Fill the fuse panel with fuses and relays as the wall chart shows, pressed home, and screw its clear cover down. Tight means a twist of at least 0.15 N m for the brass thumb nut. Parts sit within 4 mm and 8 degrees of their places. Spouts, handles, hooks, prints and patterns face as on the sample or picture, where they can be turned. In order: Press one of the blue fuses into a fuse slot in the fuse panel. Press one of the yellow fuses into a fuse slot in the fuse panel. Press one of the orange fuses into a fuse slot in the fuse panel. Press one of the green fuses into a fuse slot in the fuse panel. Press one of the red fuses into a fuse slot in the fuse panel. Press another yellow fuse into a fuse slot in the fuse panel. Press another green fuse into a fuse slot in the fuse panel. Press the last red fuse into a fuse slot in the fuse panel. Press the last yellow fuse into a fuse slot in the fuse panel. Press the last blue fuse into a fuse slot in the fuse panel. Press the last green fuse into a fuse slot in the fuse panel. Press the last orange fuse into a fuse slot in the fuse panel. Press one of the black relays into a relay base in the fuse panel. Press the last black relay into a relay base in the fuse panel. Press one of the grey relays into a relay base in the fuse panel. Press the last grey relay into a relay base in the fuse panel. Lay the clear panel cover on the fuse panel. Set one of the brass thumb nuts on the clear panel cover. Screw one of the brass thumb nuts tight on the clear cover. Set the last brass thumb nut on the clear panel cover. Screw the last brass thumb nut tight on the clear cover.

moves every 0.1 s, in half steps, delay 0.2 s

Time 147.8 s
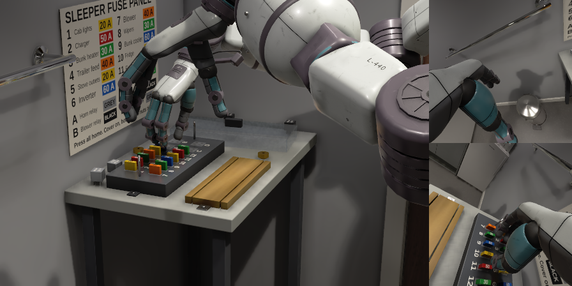C518 R471621636485599504440493421042t522526653i534589655m509589654e603580665 L484578527500600500600500502119t521513652i530370654m506370654e557557427

Rt500477502i494525502m498470472
Rt500470500i493528500m499470454
Rt500471497i491523497m500482454
Ri493515496m501497472
Rt500491498m501498489
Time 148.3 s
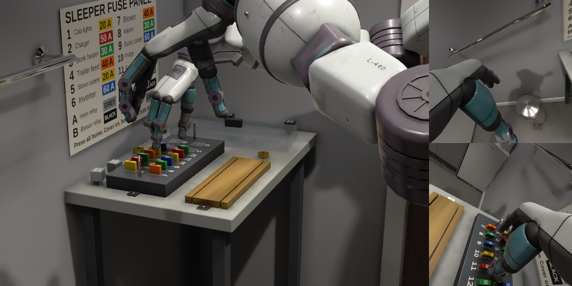C518 R471621635485599504440494421062t521505655i528614657m507560625e603580665 L484578527500600500600500502119t521513652i530370654m506370654e557557427

Rm501498493
hold
Rm500500497e499510492
Re497530470
Re495546452
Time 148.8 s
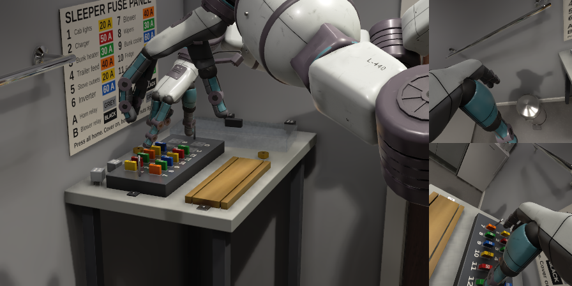C518 R471621636485599504440494420085t521486652i521629653m509554593e603581665 L484578527500600500600500502119t521513652i530370654m506370654e557557427

Re492550443
Re489548440
Re487546436
R500500500e483542434
Re481538430
